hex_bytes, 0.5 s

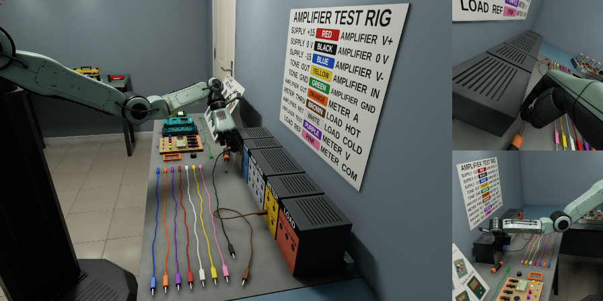R 33 486 1024, 21 98 2, 13 0 -99, 0, tips 19 42 147, 22 67 150, 8 54 76, -13 51 67. Base. Camera 576, 0 44 90, 100 -1 0

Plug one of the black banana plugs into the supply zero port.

7E880D804802A9180FFDD7C87278467D4916869800800800800800800800800800
